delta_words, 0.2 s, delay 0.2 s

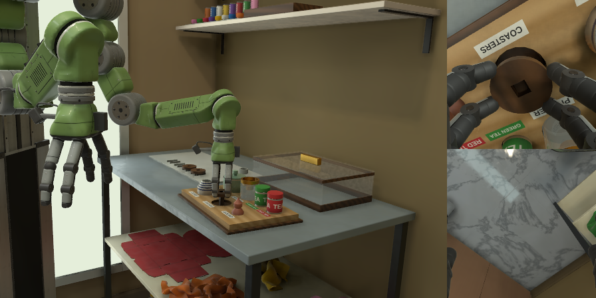R -249 220 735, 0 100 0, 19 0 98, 126, tips 18 -74 147, 18 74 147, -18 74 147, -18 -74 147. L 7 367 1229, 0 100 0, 5 0 100, 42, tips 19 29 146, 18 -29 146, -18 -29 146, -18 28 146. Base. Camera 429, 1 19 98, 100 -3 0

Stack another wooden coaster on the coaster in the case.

R right 0 L right 1 down 10 tipaway 0 close 15t500491498i501513497m501513497r501487497 B500500500
